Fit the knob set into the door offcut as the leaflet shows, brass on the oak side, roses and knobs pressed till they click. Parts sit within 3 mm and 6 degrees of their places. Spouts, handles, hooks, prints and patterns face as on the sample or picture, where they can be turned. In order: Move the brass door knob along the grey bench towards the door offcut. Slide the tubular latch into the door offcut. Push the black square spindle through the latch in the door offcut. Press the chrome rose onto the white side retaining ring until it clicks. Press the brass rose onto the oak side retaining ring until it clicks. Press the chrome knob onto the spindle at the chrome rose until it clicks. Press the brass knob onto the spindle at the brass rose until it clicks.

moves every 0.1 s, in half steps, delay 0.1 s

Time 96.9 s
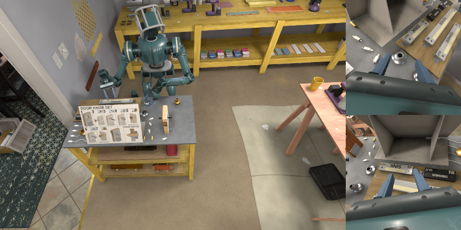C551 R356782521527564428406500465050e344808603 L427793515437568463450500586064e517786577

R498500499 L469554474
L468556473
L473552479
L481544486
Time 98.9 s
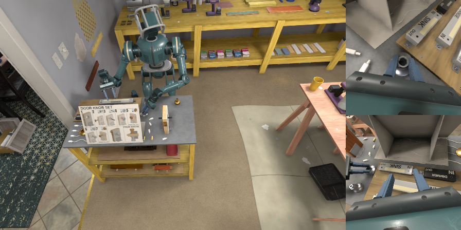C551 R356781520527564428406500465050e344808603 L417812507437568463450500587028e506791578

L507448504502500501500
L511430512502498504500
L513426520504496505500
L518414532508492510500
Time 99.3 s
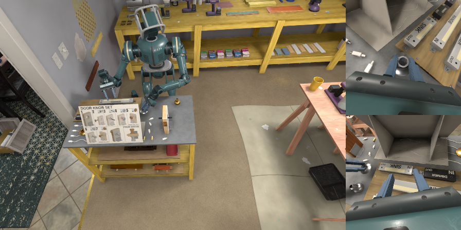C551 R356781520527564428406500465050e344808603 L418803508436567463449499586028e508788576

L521406542512490515500
L524404545512490515500e524488499
L525404546513488513500
L526402545514486516500
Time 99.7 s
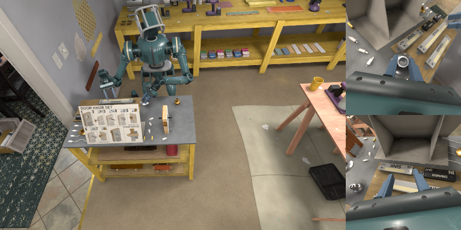C551 R356781520527564428406500465050e344808603 L423783517433564463444488582028e514784576

L528402541515486517500
L535410534518484521500
L539420524521482523500
L543438510520482524500
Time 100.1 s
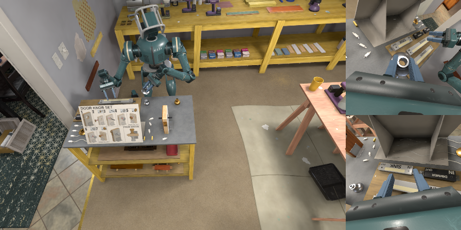C551 R356781520527564428406500465050e344808603 L429763526429559462437471572028e519779575

L543454496520480524500
L543472487520480524500
L543484480521480523500
L544488475521480523500e512520515
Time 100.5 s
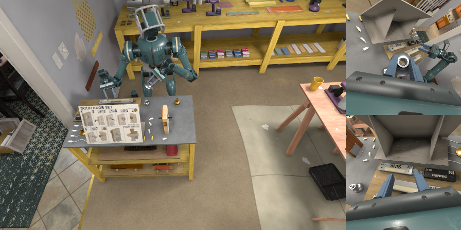C551 R356781520527564428406500465050e344808603 L440752525424551459435447554028e524780577

L545490474520480524500
L545490474518480523500
L545490474518480523500
L545490474520480524500
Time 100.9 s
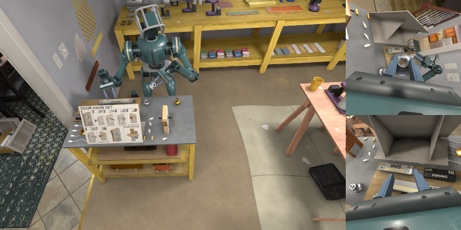C551 R356781520527564428406500465050e344808603 L448750521422544455439430538028e526783580

L546490475520480524500
L546488475520480524500
L545490474521480523500
L546494472521480523500
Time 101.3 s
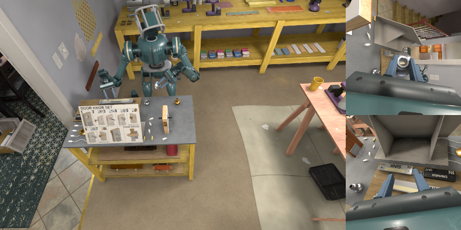C551 R356781520527564428406500465050e344808603 L458747515422537449449416517028e529786582

L546500468520480524500
L547512459518480523500
L548528450518480523500
L546546437518480523500
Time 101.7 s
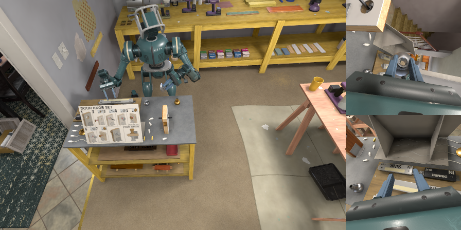C551 R356781520527564428406500465050e344808603 L470748506424530442466406495028e531789585

L542562429518482521500e481524507
L537572426515484517500
L533578429512486515500
L533580429512486515500
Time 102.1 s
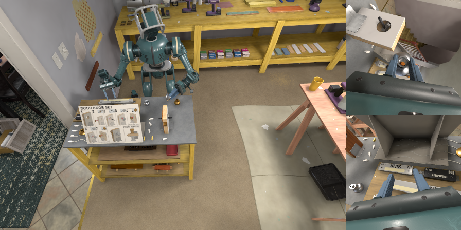C551 R356781520527564428406500465050e344808603 L479762491428527437482404479028e527793586

L530578429512486515500
L529574431511488512500
L528570437510488511500
L523556448508490510500
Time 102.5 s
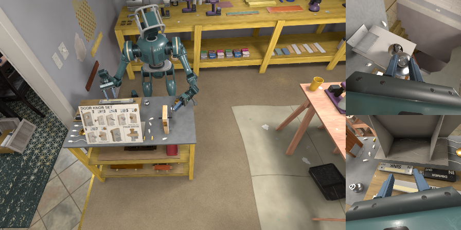C551 R356781520527564428406500465050e344808603 L485779476431526433495405469028e522793584

L514538462506494506500
L508520479503496502500
hold
hold
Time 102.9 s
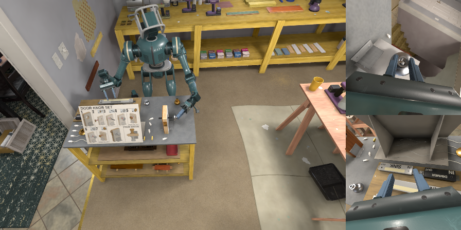C551 R356781520527564428406500465050e344808603 L488787469433525431500406466028e520790581

hold
L483498501500502500500
L468498501498504499500
L464498501498504499500
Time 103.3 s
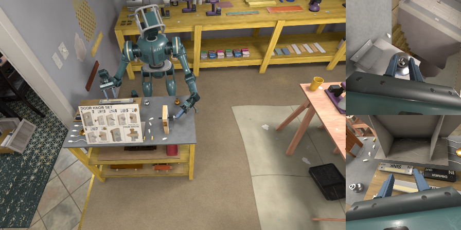C551 R356781520527564428406500465050e344808603 L486787470432525431500406466028e519791581

L467500500
L468500501
L471500501
L483500501
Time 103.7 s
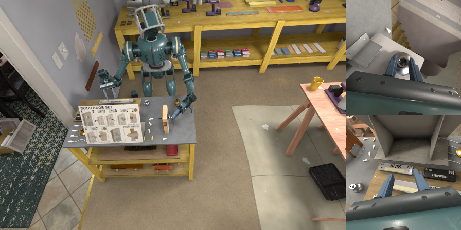C551 R356781520527564428406500465050e344808603 L478787470431525432499406466028e516792581

hold
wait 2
L498498499
L494498499
L489498498
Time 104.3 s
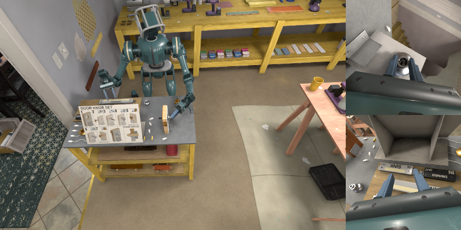C551 R356781520527564428406500465050e344808603 L477787470431525432499406466028e516792581

L488498500
L490500501e488506500
L490500501
L490500501502500501500
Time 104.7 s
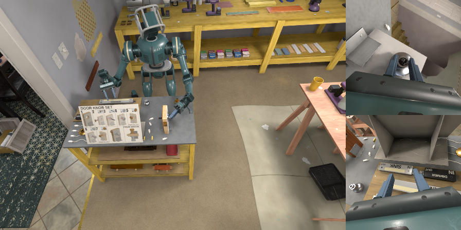C551 R356781520527564428406500465050e344808603 L475787470432525431499406466028e514792580

hold
L500500500
hold
hold
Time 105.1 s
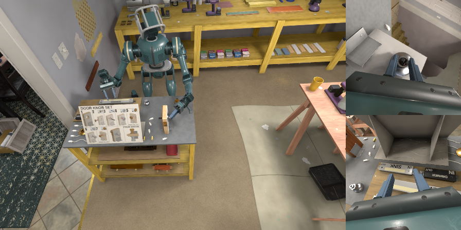C551 R356781520527564428406500465050e344808602 L475787470432526431499406466028e514792580

hold
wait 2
L490500501
L483500501
L476500501
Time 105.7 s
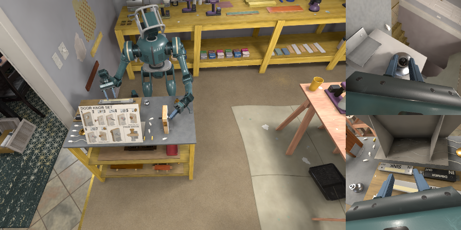C551 R357781520527564428406500465050e344808602 L475787470432526431499406466028e514792580

L468500501
hold
L471500501
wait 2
L487500501
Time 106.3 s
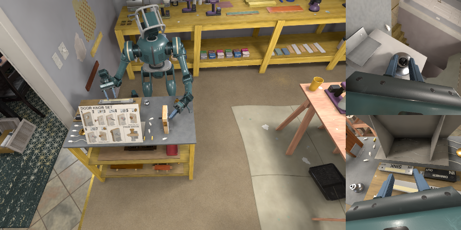C551 R357781520527564428406500465050e344808602 L475787470433526430499406466028e514793581

L502500501
L503500502
hold
L502500501
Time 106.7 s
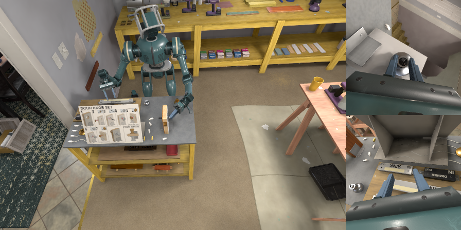C551 R356782521527564428406500465050e344808603 L475787470432526432499406466028e514792580

hold
hold
Re472490515
Re446478530
Re437470536
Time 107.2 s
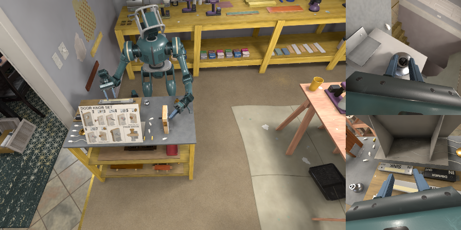C551 R356781520527564428406500465050e338805606 L475787470431526432499406466028e514792580

Re437464536
R499500502e440460536
Re444454533
R502500501e445450532
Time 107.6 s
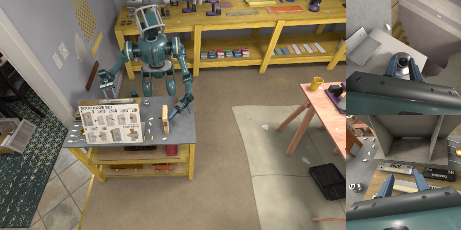C551 R356781520527564428406499465050e328799611 L475787470431526432499406466028e514792580

R502500501e449444529
R499500502501500498500e463456522
R499500502e484478511
hold
